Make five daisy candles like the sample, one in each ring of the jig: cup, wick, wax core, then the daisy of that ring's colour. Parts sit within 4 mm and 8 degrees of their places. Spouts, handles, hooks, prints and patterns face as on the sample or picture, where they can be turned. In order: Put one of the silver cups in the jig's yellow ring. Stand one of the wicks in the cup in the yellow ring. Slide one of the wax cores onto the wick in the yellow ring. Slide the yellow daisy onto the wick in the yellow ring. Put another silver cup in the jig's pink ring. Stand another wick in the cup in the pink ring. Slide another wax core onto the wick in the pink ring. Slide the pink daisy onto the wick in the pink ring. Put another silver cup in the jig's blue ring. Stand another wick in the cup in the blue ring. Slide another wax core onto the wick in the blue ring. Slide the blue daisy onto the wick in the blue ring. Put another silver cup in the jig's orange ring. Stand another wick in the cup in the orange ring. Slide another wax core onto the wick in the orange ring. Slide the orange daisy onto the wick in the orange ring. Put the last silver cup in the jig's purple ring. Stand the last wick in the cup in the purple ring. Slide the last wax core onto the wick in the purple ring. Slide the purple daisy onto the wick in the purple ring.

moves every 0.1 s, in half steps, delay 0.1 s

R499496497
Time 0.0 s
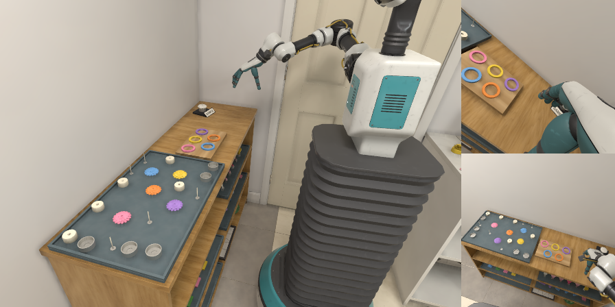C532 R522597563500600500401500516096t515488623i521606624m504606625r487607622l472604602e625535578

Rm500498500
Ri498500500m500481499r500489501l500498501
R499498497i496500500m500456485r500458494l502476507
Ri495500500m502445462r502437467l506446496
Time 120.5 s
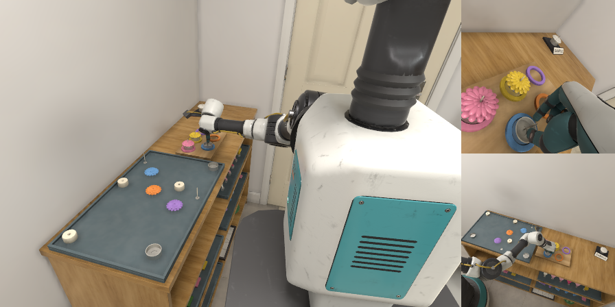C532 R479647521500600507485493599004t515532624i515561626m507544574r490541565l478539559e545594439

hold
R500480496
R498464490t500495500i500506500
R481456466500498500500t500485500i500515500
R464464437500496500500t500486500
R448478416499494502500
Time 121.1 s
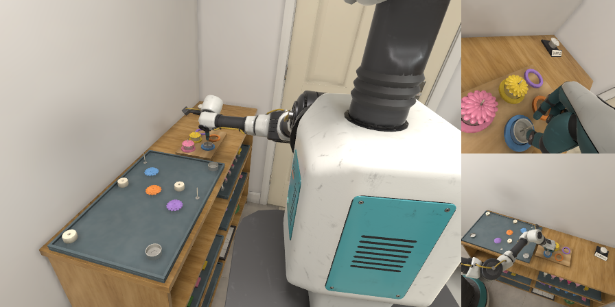C532 R478642519499600507485493599012t515527624i515567626m507544574r490541565l478539559e547591441

R440490405497494501500
R438498401497494501500
R438498401
R438498401499494502500
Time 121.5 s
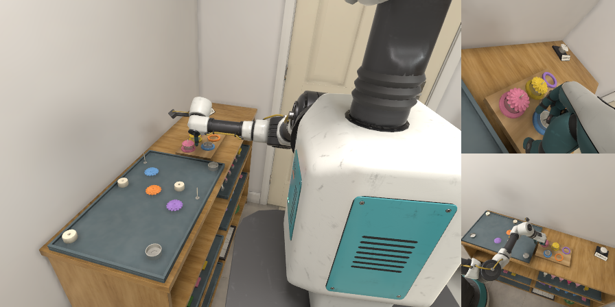C532 R468639503499600506482493598026t515518624i515576626m507544574r490541565l478539559e546596437

R438498401497494501500
R438498401497494501500
R438498401499494502500
R438498401499494502500
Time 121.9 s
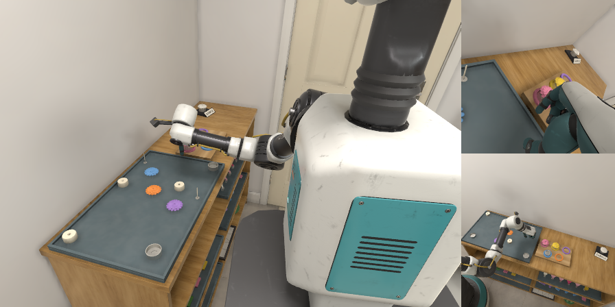C532 R454640481497600505478494597027t515518624i515576626m507544574r490541565l478539559e536609426

R439498402
R438498401497496501500
R438500401499494502500
R439500402499492502500
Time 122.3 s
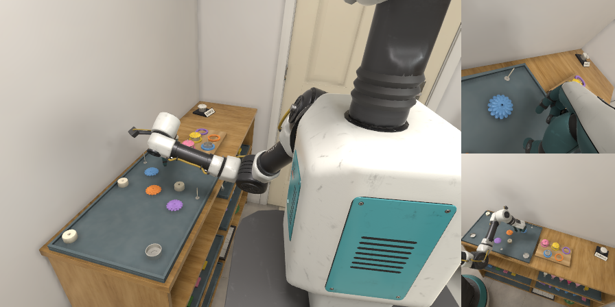C532 R441640461496600504475495597027t515518624i515576626m507544574r490541565l478539559e522618410

R439498402499494502500
R439496402497494501500
R439498400497494501500
R439498402499494502500
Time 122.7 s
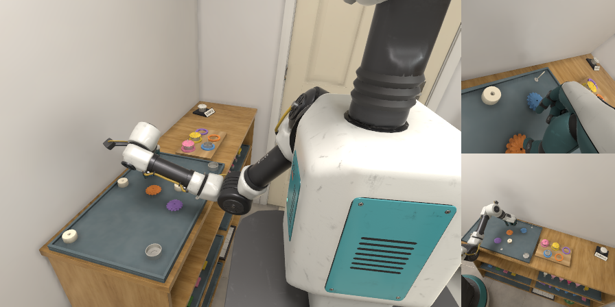C532 R429640441495600503470496595027t515518624i515576626m507544574r490541565l478539559e510621392

R439498402499496502500
R441498403499496502500
R439498402499494502500
R439498402499494502500
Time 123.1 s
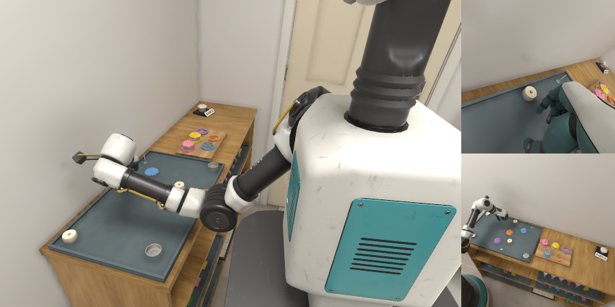C532 R416640421495600502467496594027t515518624i515576626m507544574r490541565l478539559e500619375

R439498402497494501500
R439498402496494503500
R440498405
R442498406499496502500
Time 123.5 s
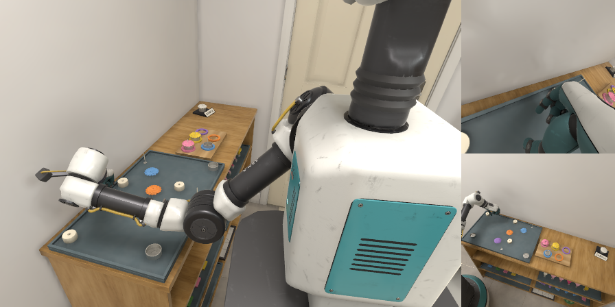C532 R403641402494600501463497593027t515518624i515576626m507544574r490541565l478539559e492613362

R446496412499494502500
R460496433
R475496456
R490498479
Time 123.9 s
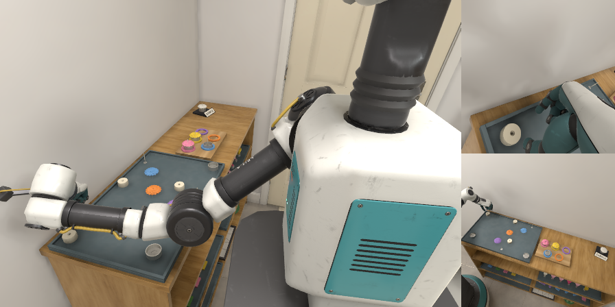C532 R393641386493600500460497592027t515518624i515576626m507544574r490541565l478539559e485604353

hold
hold
hold
hold
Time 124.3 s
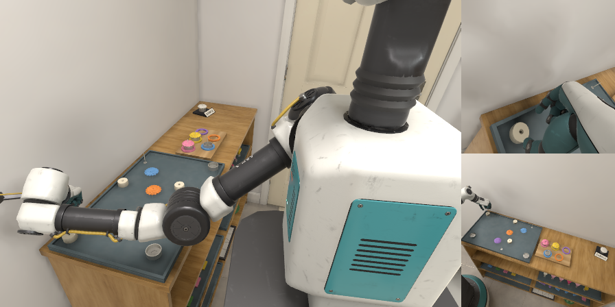C532 R391641382493600500460497592027t515518624i515576626m507544574r490541565l478539559e484603352

hold
hold
R503498499
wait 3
R501520498
